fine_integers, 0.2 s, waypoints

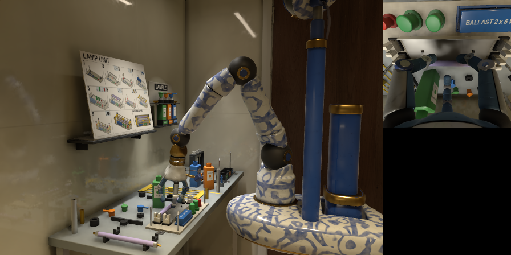R 428 113 52, 13 -3 -99, 51 86 4, 51, tips 0 -32 146, 26 15 146, -34 20 147. Base. Camera -36 1140 430, 35 -93 -8, -94 -35 0
42803,11258,5177,8039,28958,130,5103,0,-3187,14588,2560,1501,14611,-3356,1985,14698,0,0,0

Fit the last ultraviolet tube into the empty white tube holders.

42985,12617,7453,9076,28723,208,5356,0,-3187,14688,2728,1639,14721,-3456,1985,14698,1,5,1
